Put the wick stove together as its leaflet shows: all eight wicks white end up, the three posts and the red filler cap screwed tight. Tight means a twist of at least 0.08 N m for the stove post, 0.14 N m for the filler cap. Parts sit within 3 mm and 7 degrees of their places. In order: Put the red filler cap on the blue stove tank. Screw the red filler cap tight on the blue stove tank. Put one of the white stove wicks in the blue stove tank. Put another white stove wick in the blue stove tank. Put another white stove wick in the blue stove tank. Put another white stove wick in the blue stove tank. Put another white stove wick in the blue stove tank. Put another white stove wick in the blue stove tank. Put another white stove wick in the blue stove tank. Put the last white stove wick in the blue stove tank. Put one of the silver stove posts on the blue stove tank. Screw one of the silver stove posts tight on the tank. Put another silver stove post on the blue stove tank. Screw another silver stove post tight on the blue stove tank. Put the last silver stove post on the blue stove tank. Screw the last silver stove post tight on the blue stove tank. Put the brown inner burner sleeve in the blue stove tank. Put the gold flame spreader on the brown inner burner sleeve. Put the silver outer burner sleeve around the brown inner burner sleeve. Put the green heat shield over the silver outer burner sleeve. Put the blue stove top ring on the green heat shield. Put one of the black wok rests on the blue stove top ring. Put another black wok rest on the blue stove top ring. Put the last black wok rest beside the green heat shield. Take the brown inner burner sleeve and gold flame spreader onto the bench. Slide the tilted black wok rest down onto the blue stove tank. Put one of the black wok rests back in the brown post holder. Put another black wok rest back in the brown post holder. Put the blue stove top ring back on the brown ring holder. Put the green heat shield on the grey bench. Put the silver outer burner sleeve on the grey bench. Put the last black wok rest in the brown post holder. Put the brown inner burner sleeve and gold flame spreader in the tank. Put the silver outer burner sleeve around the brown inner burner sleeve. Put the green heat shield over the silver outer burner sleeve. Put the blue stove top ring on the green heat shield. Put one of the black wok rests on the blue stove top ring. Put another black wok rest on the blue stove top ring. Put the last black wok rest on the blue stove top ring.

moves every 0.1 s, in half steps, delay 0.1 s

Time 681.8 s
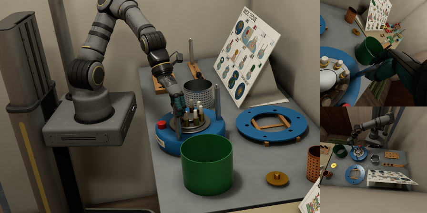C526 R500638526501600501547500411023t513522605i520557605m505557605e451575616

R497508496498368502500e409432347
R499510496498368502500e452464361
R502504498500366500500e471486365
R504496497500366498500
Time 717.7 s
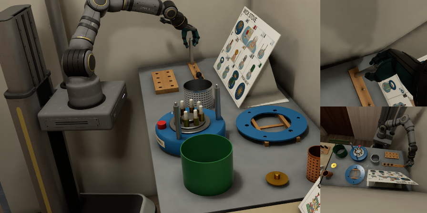C526 R520651706500600500584500554022t513522605i520557605m506556605e430584660

Rt500504500i500497501m500495500
Rt499504500i500497501m500495500
Rt499500500i500496500m499500500
Ri500494500
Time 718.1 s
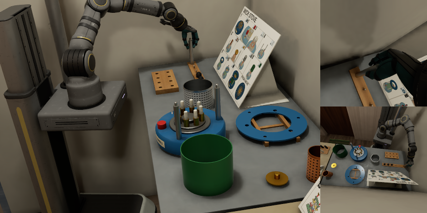C526 R520652706500600500584500554015t513525605i520554606m506552606e430584660

Ri500494499
Ri500494500
Ri500494500
R502496498t500503500i499500500m500499500
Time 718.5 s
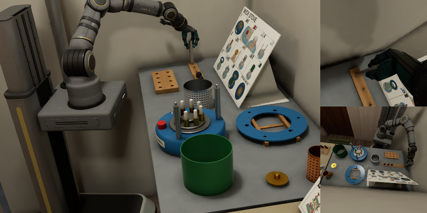C526 R520652706500600500584500554013t512524605i520548605m505553606e430584660

R502484498t501508498i499499499m500497499
R502468498t501509498
R501450494i499498499m500496498e491492496
R501440484t501508498i499497499m500495498
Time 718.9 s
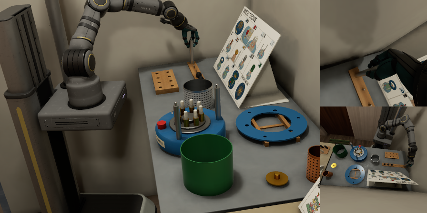C526 R520650706500600500584500554010t513527604i520547605m505553606e430583659

R505448462500498500500t500509497i499496498m500494497
R508464435500496500500t500510497m500493497
R512476408500494502500t500511496i499495498
R513478391500492500500t500512496m500493497
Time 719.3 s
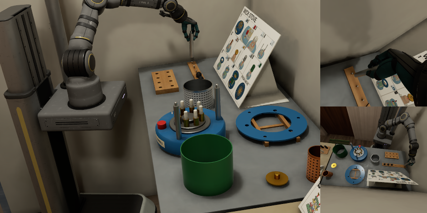C526 R521641701500600500584500555009t513528604i519546605m505552605e429579656

R512478377500490500500m500492497e506454440
R511478371500490500500
R506478366500490502500
R502478367498490500500
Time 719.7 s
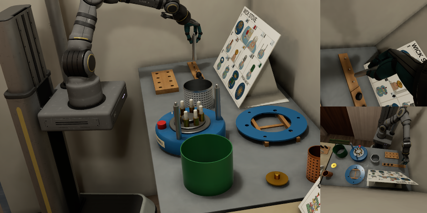C526 R523637681500600501580499559008t513528604i519545604m505552605e430571645

R498478366498490500500
R496478366498490500500e498474439
R492478367500490502500e497480445
R490478367500490502500e496484450
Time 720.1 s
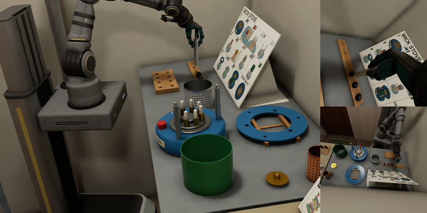C526 R523634657500600500577500564008t513528604i519545604m505552605e430564633

R486478368500490500500e496486450
R482478367500492500500e497488454
R476482368500492500500
R472484369500492502500
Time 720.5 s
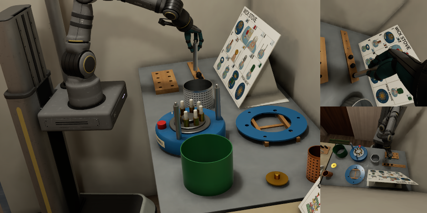C526 R521630634500600501573499569008t513528604i519545604m505552605e429562624

R470490369498490502500
R468494370498490502500
R465500372498490500500i500497499m500491496
R461500373500492500500e530508488
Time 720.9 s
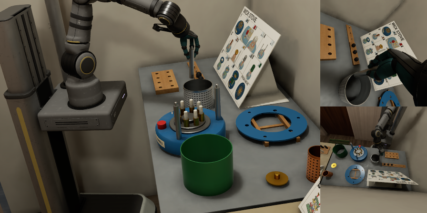C526 R515628611500600501569500573008t513528604i519545604m505552605e430561618

R457502374500492500500e537512489
R455504374500492500500e546516487
R454506381500492502500
R456506390500492502500
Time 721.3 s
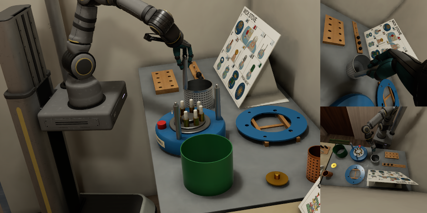C526 R508628589500600501565499576008t513528604i520545604m506552605e436563615

R461508406
R468510421498496500500
R477514443498496500500
R487516464i499499500
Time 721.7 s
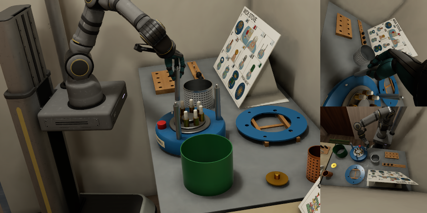C526 R501630571500600501562499579008t513528604i520545604m506552605e443566610

R495514483
R498508492
R499504496
Ri500497499
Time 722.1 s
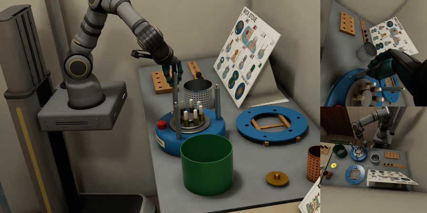C526 R499632566500600501561500580008t513528604i519546605m506552605e446567608

R500500498
hold
hold
hold
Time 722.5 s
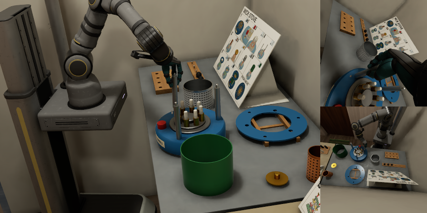C526 R499633566499600500561500580008t513528604i520545605m506552605e446568608

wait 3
R500498502
hold
Ri499499499m499490495
hold
hold
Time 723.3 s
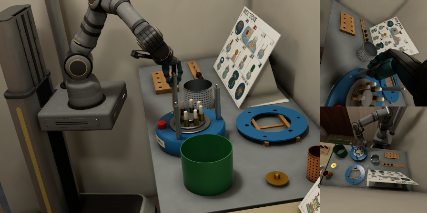C526 R499632566499600500561500580008t513528604i520545605m506552605e446567608

R494498499
R488498500
R484498501
R484498503
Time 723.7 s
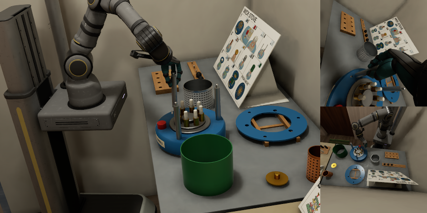C526 R498632566499600500561500580008t513528604i520546604m506552605e445567608

R488498502
R492498502
hold
hold
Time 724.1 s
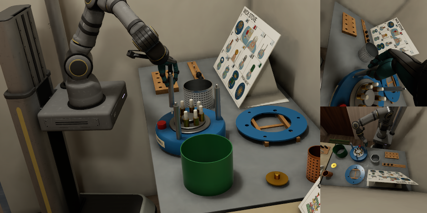C526 R495632567500600500561500580008t513528604i520546604m506552605e443566608

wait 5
R501500496
R501502496
R501508496e513506502
R502512498
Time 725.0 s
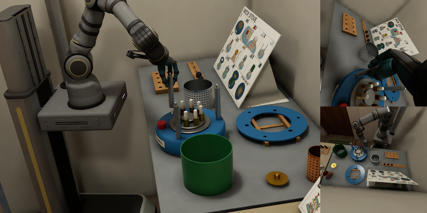C526 R495632566500600500561500580008t513528604i520546604m506552605e443566608

R500516500t499511496m499491496
R500518498
R500516500
R502514498
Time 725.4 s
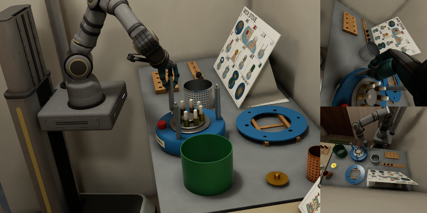C526 R495635566499600500561500580008t513528604i520546604m505552605e445567608

R502508500
hold
hold
hold
R500502500t499515495i500496499m500489495
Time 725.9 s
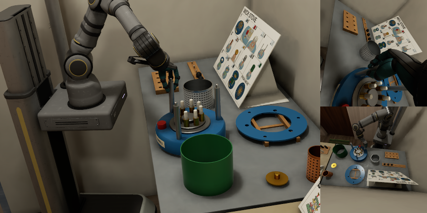C526 R496637566499600500561500580008t513528604i520546604m505552605e446567608

R498504500t499516495
R498506500
R498504498500508498500t499516494m500488494
R500502498500544498500
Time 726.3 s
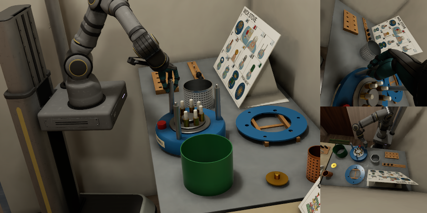C526 R495638566500600500561500579006t513529604i520544604m505552605e446567608

R504500497500582498500t501517493i498494497m500490496e428466527
R503500495500596500500
R501498496500586500500e376462490
R499502496500574502500e342470433
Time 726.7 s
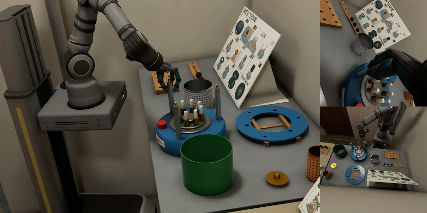C526 R495638567500600500588500547006t514529604i521545604m506553605e436563612

R499504494500572502500
R501502494500582500500
R503498493498594498500t501514495m499487495
R503498493498598498500
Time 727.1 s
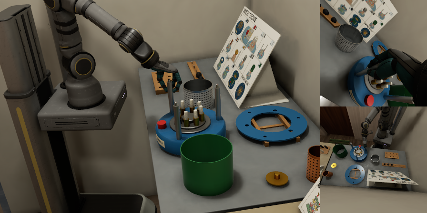C526 R495638567499600501600501502006t514531603i521545604m506554605e411559601

R500498492498594498500
R500500492500590498500
R499500494500592500500
R499500494500596500500
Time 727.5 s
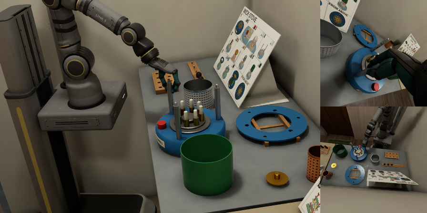C526 R495638567500600501586500448007t514530604i521545604m506553605e407559608

R499500494500602500500
R496500493498612500500
R496500493498622500500
R495500495498628500500
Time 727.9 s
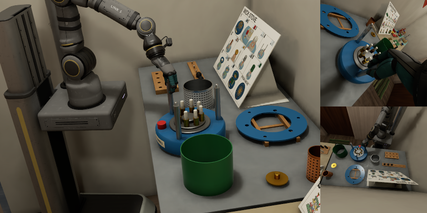C526 R496638567500600501539501408006t514530604i521545604m506553605e413558611

R495500495500630500500
R495500497500632502500
R496500499500632502500
R494500499500632502500
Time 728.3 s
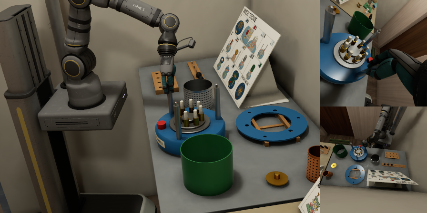C526 R496638566501600501462501407007t515530604i521545604m506553605e429560607

R494500501500624502500
R495500503500586502500
R497500505500544502500
hold
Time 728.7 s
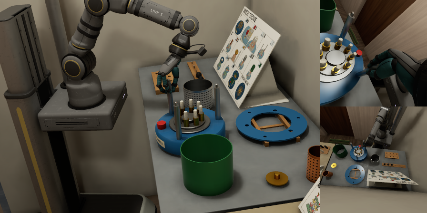C526 R496638566501600500414501449007t515530604i521545604m506553605e444567602

hold
hold
R497500505t500508498i499497499m499494498
R497500505500492502500t500499500i500499500m500499500
R497500505500454502500i500501500m500501500
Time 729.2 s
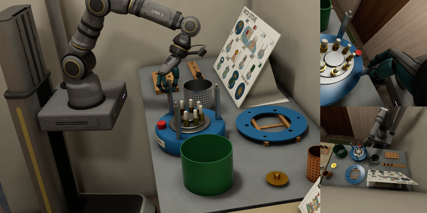C526 R496638566501600500413501451007t515529604i521545604m506553606e445568601

R497500505500412500500t500499500i500502500m500502500
R497500505502382500500t499498500i500502500m500502500
R496500503500372500500t499498500i500502500m500503500
R498500502500368500500t498494500i500508500m500504500
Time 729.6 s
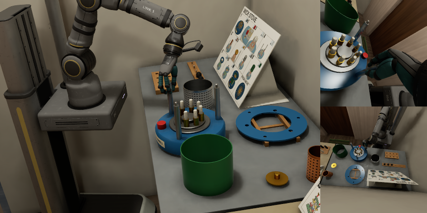C526 R495638566500600501448501415013t515526604i522549605m506555606e437563604

R500500502500368500500t497494500i499509500m500502500
R500498500500368500500t498496500i498509500
R500498498500370500500t499499500i499503500
R498500500500378498500i499500500
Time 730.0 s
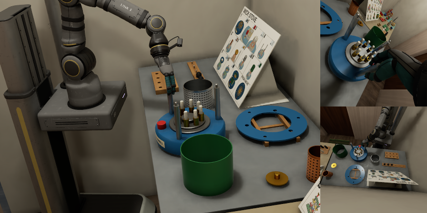C526 R495638566500600501525501403024t513521604i520558605m506558606e420559609

R500500498500386498500e440502494
R500498498500394498500e451504469
R502498498500400498500
R502498498500406498500e469508435
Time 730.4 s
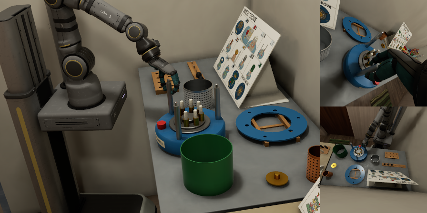C526 R495638567499600500581501441023t513521605i520557605m506558606e408559609

R501498496500402498500
R502498498500394500500
R500502498500406500500t500505500i500496500m500494499
R500504498500438500500
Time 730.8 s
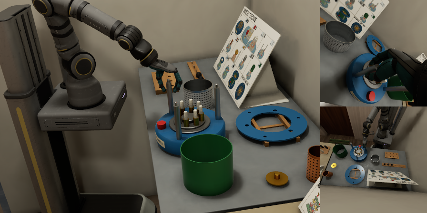C526 R495638566500600500600500498023t513521605i520557605m506558606e403561596

R500504498500472500500i500496500m500494500
Ri500496500m500495500
Rt499499500i500496500m500498500
Ri500496500m500501500
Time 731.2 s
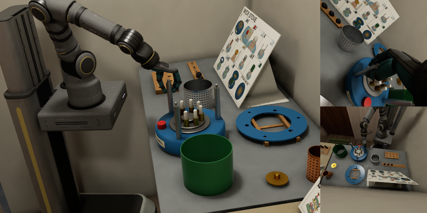C526 R495638566500600500598500517014t513525605i520552605m506551606e402564587

Ri500495500
Rt500502500i500498500m500499500
R502498500500518500500t501508498i499498499m499495498
R502498500500558500500t501512497i499496498m499493498e503480558
